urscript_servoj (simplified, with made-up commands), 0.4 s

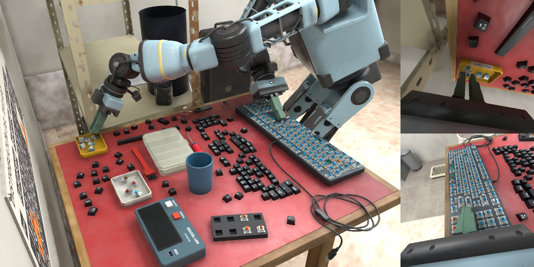R joints 62 -15 -85 89 49 -57 158, 191 312 784, -25 71 -65, 92 38 6, 0. L joints 100 27 -85 48 53 -54 54, 760 331 796, 53 20 -83, -35 94 0, 10. Torso joints 397. Base. Camera 514 1259 1346, -6 -84 -54, -100 9 -2
right: servoj([1.0903, -0.2542, -1.4902, 1.5522, 0.8502, -0.9862, 2.7532])
right: rq_move(255)
left: servoj([1.7522, 0.4654, -1.4899, 0.8381, 0.9254, -0.9455, 0.9424])
left: rq_move(233)
set_torso([0.397])
set_base([0.000, 0.000, 0.0000])

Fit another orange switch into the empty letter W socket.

right: servoj([1.0868, -0.2613, -1.5095, 1.5057, 0.8415, -0.9996, 2.7505])
left: servoj([1.8521, 0.6794, -1.5044, 1.1150, 1.0460, -1.1027, 0.8753])
left: rq_move(232)
set_torso([0.396])
